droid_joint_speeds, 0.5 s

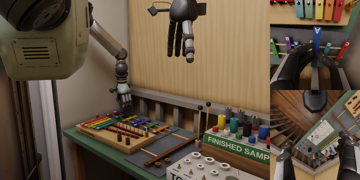R joints 132 19 -105 117 -71 35 99, 409 -34 466, 0 0 -100, 0 100 0, 126, tips 0 -75 145, 23 74 147, 0 74 147, -23 74 147. L joints 69 99 -114 86 -44 6 29, 226 687 94, 1 0 -100, -66 75 0, 1, tips 0 10 145, 23 -11 147, 0 -9 145, -23 -11 147. Torso joints 912. Base. Camera 251 -706 531, 3 97 -24, 100 -4 -3

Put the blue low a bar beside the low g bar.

[0.00, 0.00, 0.00, 0.00, 0.00, -0.01, 0.00, 0.00, 0.000, 0.000, 0.000, 0.000, 0.000, 0.000, 0.000, 0.000, 0.000, 0.000, 0.000, 0.000, -0.06, 0.26, -0.09, 0.81, 0.10, -0.50, 0.37, 1.00, 0.000, 0.000, 0.000, 0.000, 0.000, 0.000, 0.000, 0.000, 0.000, 0.000, 0.000, 0.000, 0.002, 0.000, 0.000, 0.000]
